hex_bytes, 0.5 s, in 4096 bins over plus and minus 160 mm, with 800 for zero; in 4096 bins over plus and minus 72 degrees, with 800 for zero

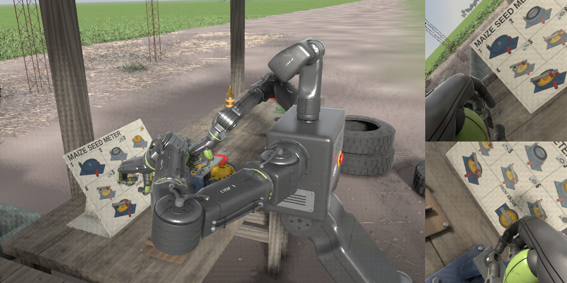R -64 607 1314, -3 100 -1, -100 -3 -5, 6, tips 17 32 107, 18 60 108, 7 45 63, -10 43 56, -22 42 51. L -238 513 991, -25 96 10, 83 26 -49, 15, tips 17 -26 106, 17 -69 108, 6 -43 74, -10 -40 66, -22 -39 60. Base. Camera 714, -1 35 94, 100 2 0

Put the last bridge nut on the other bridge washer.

8007FD83C800800800FFF800800800800800800800800800800800800800800800800800800800800800D71800800800800800800800800800800800800800800800800800800
